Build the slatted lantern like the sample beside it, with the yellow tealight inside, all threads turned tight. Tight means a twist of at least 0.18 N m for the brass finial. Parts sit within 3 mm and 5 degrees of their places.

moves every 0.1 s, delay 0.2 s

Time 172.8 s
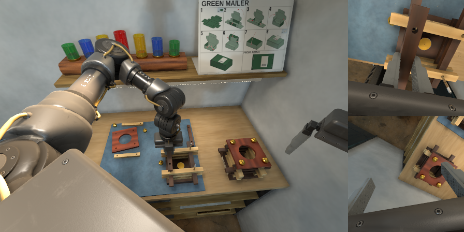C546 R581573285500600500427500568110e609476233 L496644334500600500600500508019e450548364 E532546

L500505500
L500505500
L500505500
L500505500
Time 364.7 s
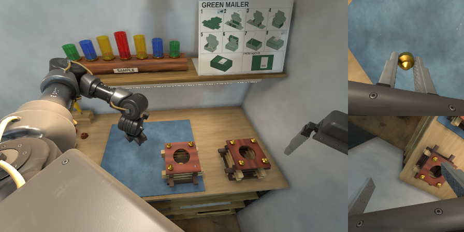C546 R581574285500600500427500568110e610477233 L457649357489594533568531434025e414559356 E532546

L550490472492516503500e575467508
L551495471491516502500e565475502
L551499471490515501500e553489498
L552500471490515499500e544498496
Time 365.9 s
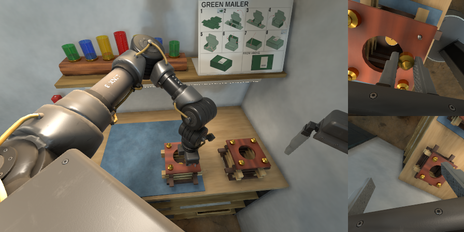C546 R581574285500600500427500568110e610477233 L518644323499600502511502401025e479544359 E532546

L501499499e501501499
Le499502500
hold
hold
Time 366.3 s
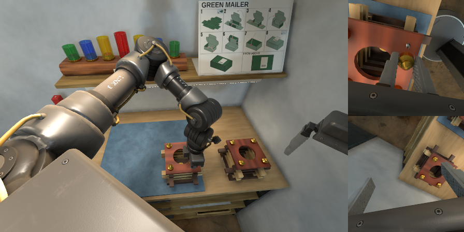C546 R581574285500600500427500568110e610476233 L521644321500600500508500400025e483544357 E532546

L501500500
L502501500
L503502501
L504503501
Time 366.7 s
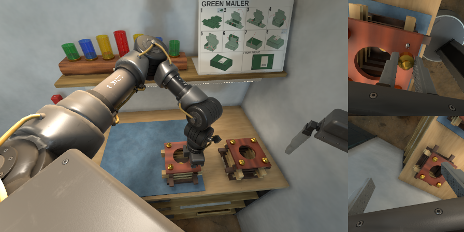C546 R581573285500600500427500568110e610476233 L521643321500600500508500400025e482544358 E532546

L505503500
L506502500
L506502500
L505503500
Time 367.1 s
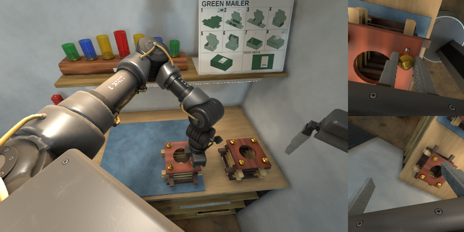C546 R581573285500600500427500568110e610476233 L523644321500600500508500400025e484545357 E532546

L503503500
L500504500
L499504500
L500505500
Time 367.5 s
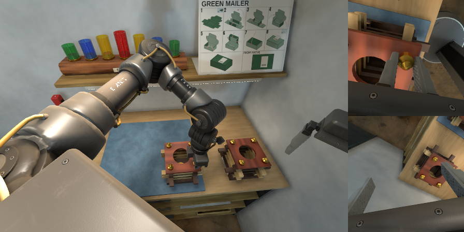C546 R581573285500600500427500568110e610476233 L525645322500600500508500400025e485546357 E532546

L500504500
L500504500
L500504500
L500500500
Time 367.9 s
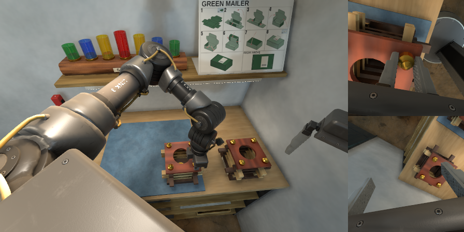C546 R581573285500600500427500568110e610476233 L525647321500600500508500400025e485548356 E532546

hold
hold
hold
hold
hold
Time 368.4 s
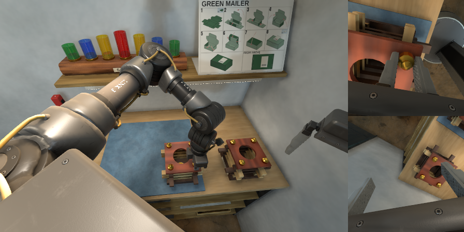C546 R581573285500600500427500568110e610476233 L525648322500600500508500400025e485548357 E532546

L500500500500504500500
L500500500500522500500
L500500500501542500500
L500500500501552500500
L500501500500554500500
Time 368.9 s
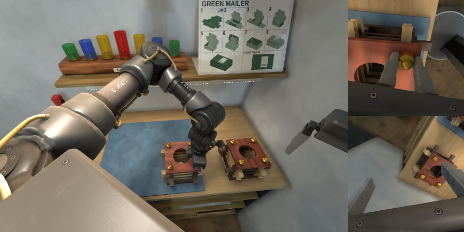C546 R581573285500600500427500568110e610476233 L525648322500600500487500401025e485548356 E532546

L500501500501554500500e506491497
L500501500501554500500
L500501500500555500500
L500501500500555500500
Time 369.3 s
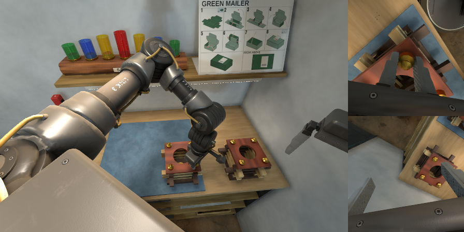C546 R581573285500600500427500568110e610476233 L525647322500600500421500439025e487545356 E532546

L500501500500554500500
L500501500500546500510
L500501500500509500508e502497499
L500501500500469500500
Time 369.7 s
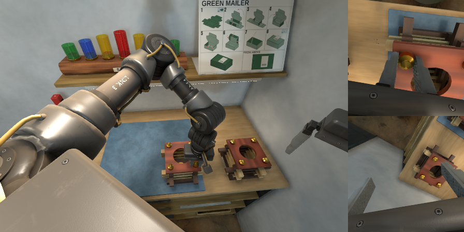C546 R581573285500600500427500568110e610476233 L525647322500600500401500512025e488543355 E532546

L500500500500447500500
L500500500500442500500
L500500500500442500500
L500500500500443500500e498506501
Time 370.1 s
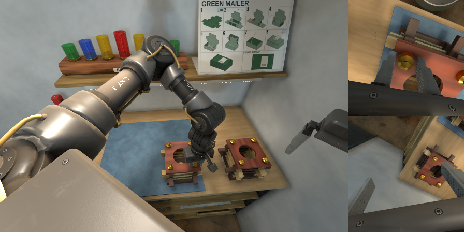C546 R581573285500600500427500568110e610476233 L525648322500600500402500480033e488544355 E532546

L500499500500442500500
L500499500500442500500
L500500500500443500500
Re500500500 L500500500500443500500e498505501
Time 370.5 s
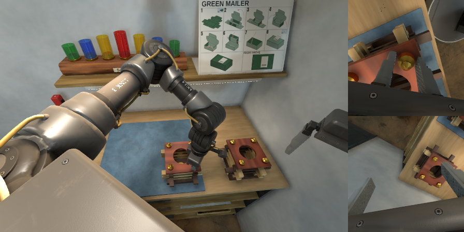C546 R581573285500600500427500568110e610476233 L525648322500600500459500409033e486547356 E532546

L500500500500443500500
L500500500500443500500
L500500499500442500500
L499499500500443500500e499505500
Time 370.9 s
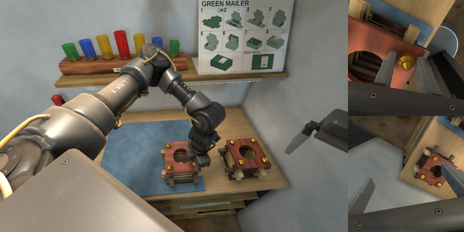C546 R581573285500600500427500568110e610476233 L525648322500600500530500404033e485549357 E532546

L499499500500443500500
L500500500500443500500
L500500499500442500500e500503500
L500500500500442500500e505493498
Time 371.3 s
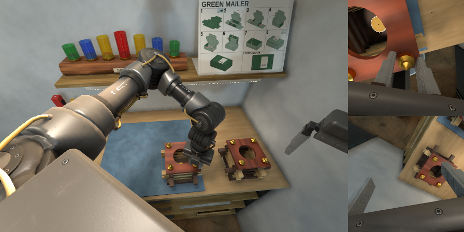C546 R581574285500600500427500568110e610476233 L525648322500600500595500468033e484552357 E532546

L500499500500443500500
L501499500500443500500
L500500500500443500500e499506500
L500500500500442500500e503496499
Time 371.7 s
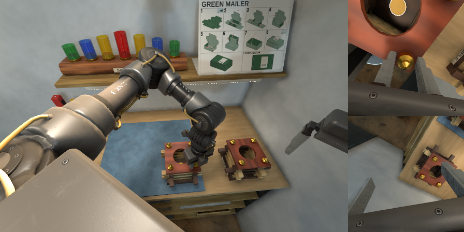C546 R581574285500600500427500568110e610476233 L525648322500600500587500549033e484552357 E532546

L499500500500443500500e504492499
L500500499500443500500
L500499499500443500500
L500499500500450500483e497505501
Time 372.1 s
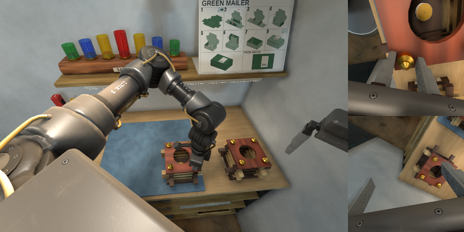C546 R581573285500600500427500568110e610476233 L525647322500600500532500595033e484551357 E532546

L499500500500489500500
L500501501500531500500
L500501500500553500500e503493499
L500500500500557500500
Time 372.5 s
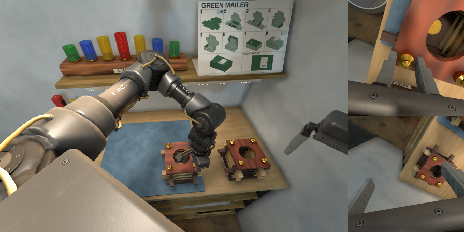C546 R581574285500600500427500568110e610477233 L525648322500600500483500599024e484554357 E532546

L500500500500558500500
L500500500500558500500e503492499
L500500500500558500500
L500500500500557500500
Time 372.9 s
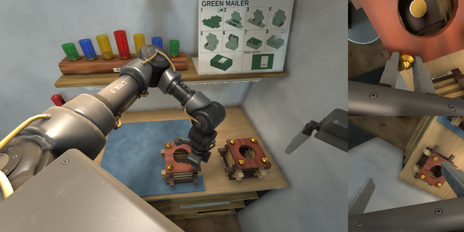C546 R581573285500600500427500568110e610476233 L525647322500600500561500579023e484550357 E532546

L500500500500557500500
L500500500500558500500e505493497
L500500500500558500500
L500500500500557500500
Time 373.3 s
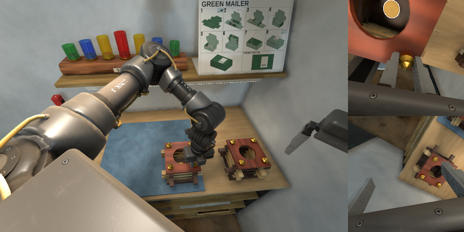C546 R581573285500600500427500568110e610476233 L525648322500600500600500508023e485548356 E532546

L500500500500558500500e505492497
L500500500500558500500
L500500500501557500500
L500500500501558500500
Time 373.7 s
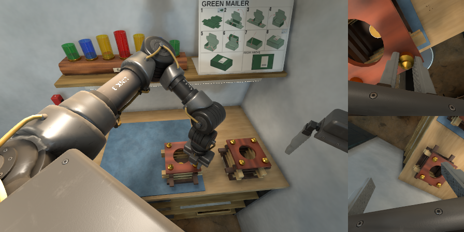C546 R581573285500600500427500568110e610476233 L525647322500600500573500431023e487544356 E532546

L500500500500558500500e505491497
L500500500500558500500
L500500500500558500500
L500500500500558500500
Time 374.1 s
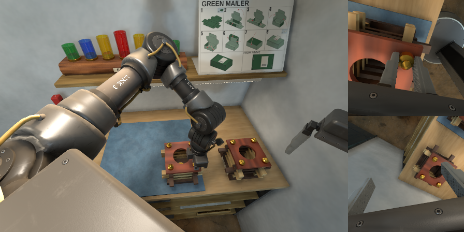C546 R581573285500600500427500568110e610476233 L525648322500600500498500400023e489542355 E532546

L500501500500558500500
L500501500500557500500e500502500
L500501500500557500500
L500501500500557500500
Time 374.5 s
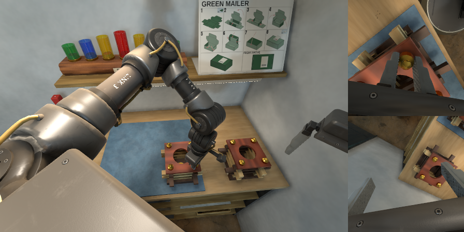C546 R581573285500600500427500568110e610476233 L525648322500600500424500435023e490539354 E532546

L500501500500557500500
L500501500500554500500
L500501500500534500500
L500501500500513500500
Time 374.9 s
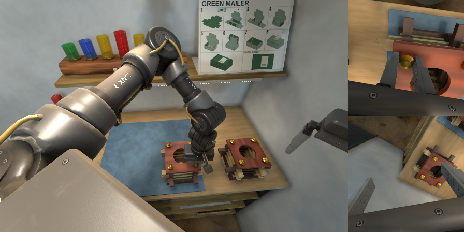C546 R581573285500600500427500568110e610476233 L525647322500600500401500512023e491538353 E532546

hold
hold
L500501500500477500510
L500501500500453500500e499505501
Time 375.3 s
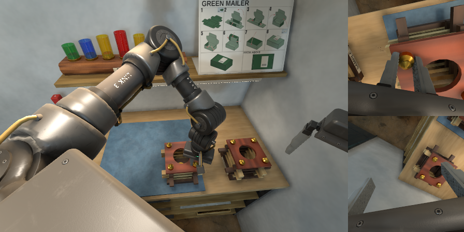C546 R581573285500600500427500568110e610476233 L525647322500600500405500532023e491537353 E532546

L500500500500443500500
L500500500500442500500
L500500500500442500500
L500500500501443500500
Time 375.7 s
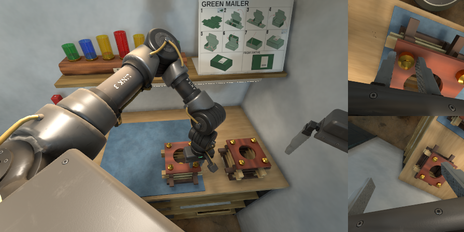C546 R581573285500600500427500568110e610476233 L525648321500600500405500470033e490539353 E532546

L500500500501443500500e496505503
L500500500500442500500
L500499500500442500500
L500500500500443500500e497505502
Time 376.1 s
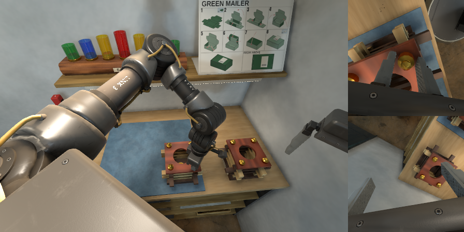C546 R581573285500600500427500568110e610476233 L525648322500600500458500409033e489542355 E532546

L500500500500443500500
L500500500500442500500
L500500500501443500500
Re500501500 L500500500501443500500e498506501
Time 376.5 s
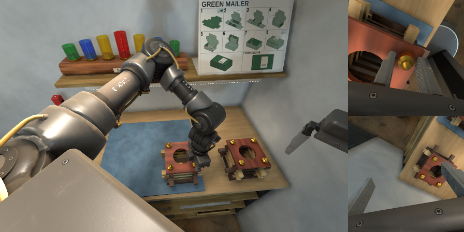C546 R581573285500600500427500568110e610476233 L525648322500600500539500408033e487545356 E532546

L500500499500443500500
L500500499500443500500
L499500500500442500500e498506502
L499500500500443500500
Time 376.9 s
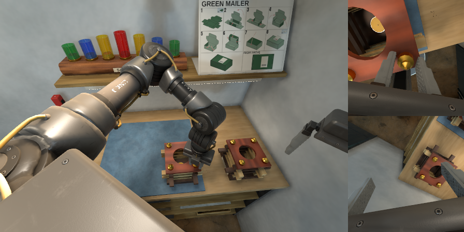C546 R581573285500600500427500568110e610476233 L525648322500600500590500456033e486548356 E532546

L500500500500443500500
L500500500500443500500
L500500500500443500500e499505500
L500500500500443500500
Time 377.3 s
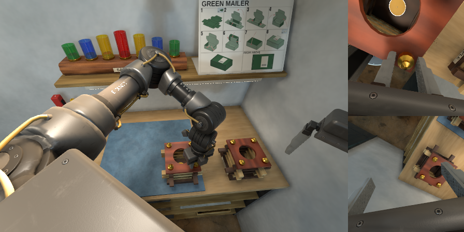C546 R581573285500600500427500568110e610476233 L525648322500600500588500547033e484551357 E532546

L500500500500442500500e501496500
L500500500500442500500e503495499
L500499499500443500500
L500500499500450500482e500501500
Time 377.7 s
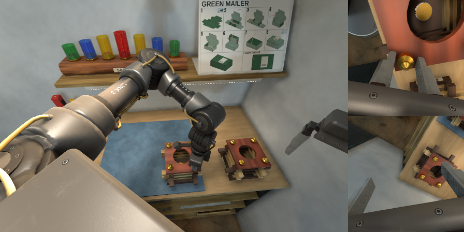C546 R581573285500600500427500568110e610476233 L525648322500600500525500597033e484552357 E532546

L500501500500489500500
L500500501500531500500
L500500500500553500500
L499500500500557500500
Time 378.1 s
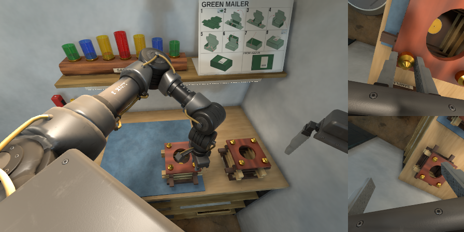C546 R581574285500600500427500568110e610476233 L525648322500600500486500599025e484552357 E532546

L499500500500557500500e503492499
L499500500500558500500
L500500500500558500500
L500500501500558500500
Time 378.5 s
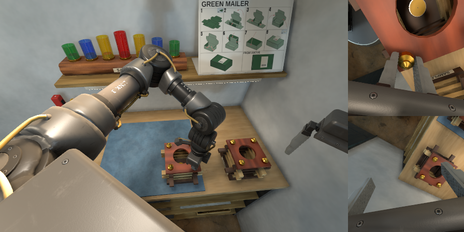C546 R581573285500600500427500568110e610476233 L525648321500600500563500578025e485550357 E532546

L500500501500558500500e504492498
L500500501500558500500
L500500501501558500500
L500500501501557500500e504492498
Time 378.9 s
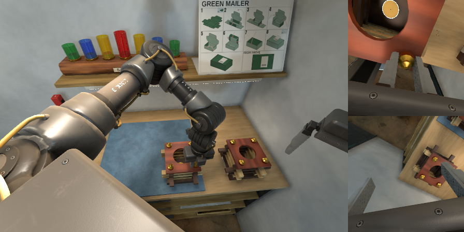C546 R581573285500600500427500568110e610476233 L525648322500600500600500505025e486547356 E532546

L500500501500557500500
L500500501500558500500e505491497
L500500501500558500500
L500500501500558500500
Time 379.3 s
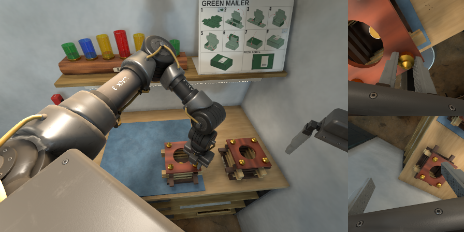C546 R581573285500600500427500568110e610476233 L525648322500600500571500429025e488544356 E532546

L501500500500557500500
L501500500500557500500e505491497
L501500500500557500500
L501500500500558500500e500498500
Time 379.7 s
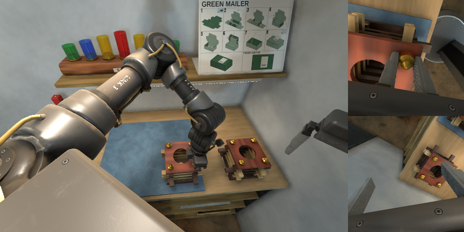C546 R581573285500600500427500568110e610476233 L525648322500600500505500400025e489542355 E532546

L500500500500558500500
L500500500500558500500
L500501500500558500500
L500501500500557500500e499504501
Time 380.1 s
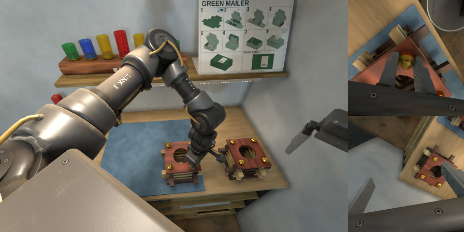C546 R581573285500600500427500568110e610476233 L525648322500600500422500437025e490539354 E532546

L500501500500558500500e496507503
L500501500500553500500
L500501500500535500500
hold
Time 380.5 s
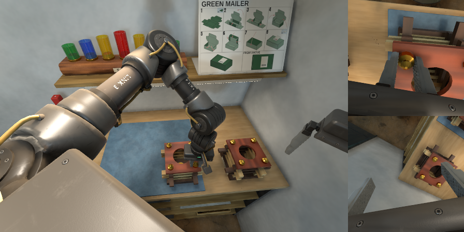C546 R581573285500600500427500568110e610476233 L525648322500600500401500515025e490540354 E532546

hold
hold
L500500500500478500510
L500500500500457500508
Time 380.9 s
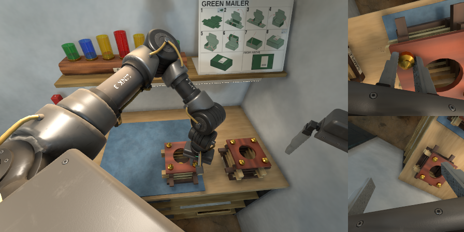C546 R581573285500600500427500568110e610476233 L525648322500600500406500535025e490540354 E532546

L500500500500447500500
L500500500500447500500
L500500499500447500500e497506502
L500500499500447500500
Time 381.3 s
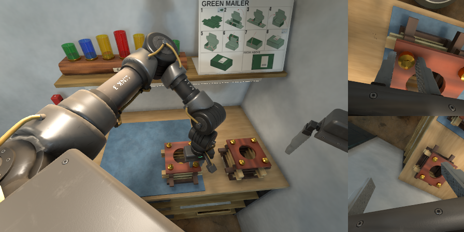C546 R581573285500600500427500568110e610476233 L525648322500600500403500477033e489542354 E532546

L500500500500447500500
L500500500500446500500
L500500500500446500500e498504501
L500500500501446500500
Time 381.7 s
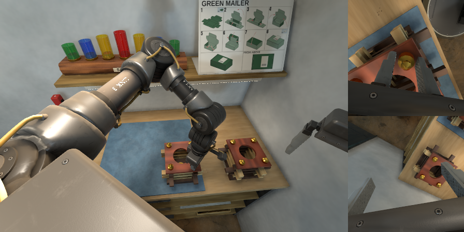C546 R581573285500600500427500568110e610476233 L525648322500600500446500416033e487545356 E532546

L500500500501446500500
L500500499500447500500
L500500500500447500500
L499500500500447500500e497505502
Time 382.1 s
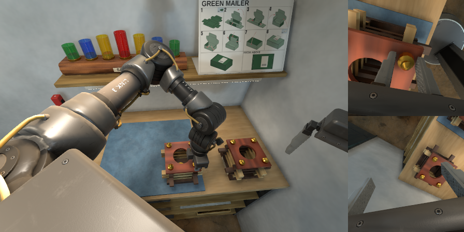C546 R581573285500600500427500568110e610476233 L525648322500600500522500402033e486547356 E532546

L499500500500447500500
L500500500500447500500
L500500500500446500500
L500499500500447500500e499505500
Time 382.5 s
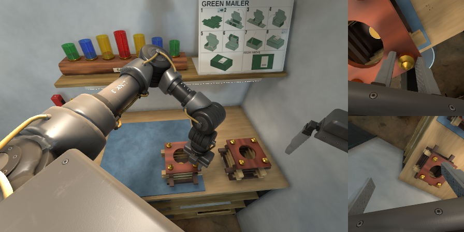C546 R581573285500600500427500568110e610476233 L525648322500600500584500445033e485550357 E532546

L500500499500447500500
L500500499501446500500
L500500500500446500500e500500500
L500499500500447500500e504490499
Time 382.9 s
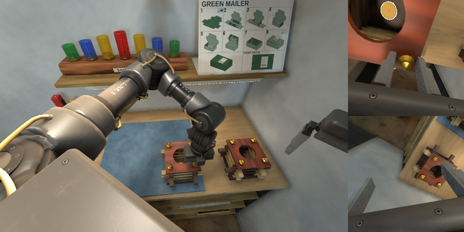C546 R581573285500600500427500568110e610476233 L525648322500600500599500510033e484553357 E532546

L500499500500447500500
L500500500500446500500
L500500500500446500500e499505500
L500500500500446500500
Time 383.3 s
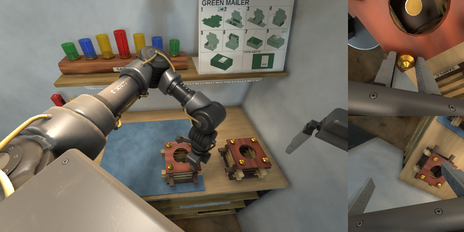C546 R581573285500600500427500568110e610476233 L525647322500600500556500583033e484551357 E532546

L500500500500447500500e503494499
L499500500500454500483
L500499500500492500500e503493499
L500500499500532500500
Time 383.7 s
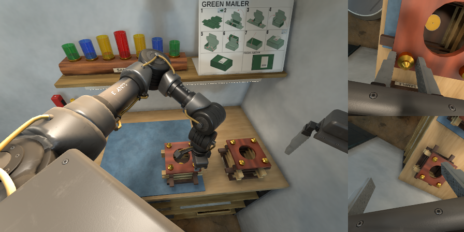C546 R581574285500600500427500568110e610476233 L525648322500600500483500598033e484553357 E532546

L500500500500553500500
L500500500500557500500e503493499
L500500500500558500500
L500500500500557500500
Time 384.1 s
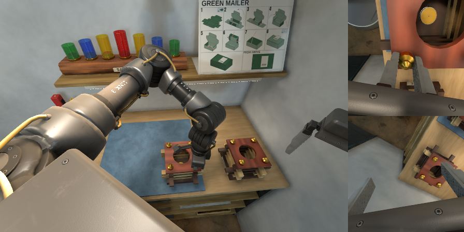C546 R581573285500600500427500568110e610476233 L525648322500600500526500597023e485550357 E532546

L500500500500557500500e504491498
L500500500500558500500
L500500500500558500500
L500500500500557500500
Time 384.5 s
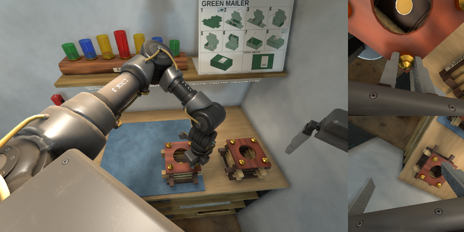C546 R581573285500600500427500568110e610476233 L525648322500600500589500546023e486547356 E532546

L500500500500558500500e505492497
L500500500500558500500
L500500500500558500500
L500500500500558500500
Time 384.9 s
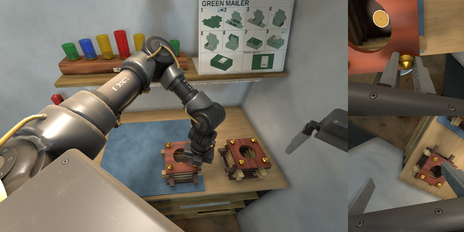C546 R581573285500600500427500568110e610476233 L525648321500600500594500465023e488544355 E532546

L500500500500558500500e505491497
L500500500501558500500
L500500500501557500500
L500500500500558500500
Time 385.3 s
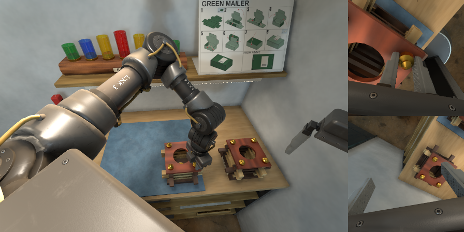C546 R581573285500600500427500568110e610476233 L525648321500600500536500407023e489541354 E532546

L500500500500558500500e501502499
L500500500500558500500
L500500500500558500500
L500500500500558500500
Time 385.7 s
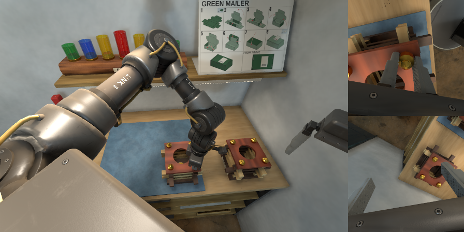C546 R581573285500600500427500568110e610476233 L525648322500600500456500410023e490540354 E532546

L500500500500557500500e497505502
L500500500500557500500
L500500500500558500500
L500500500500554500500
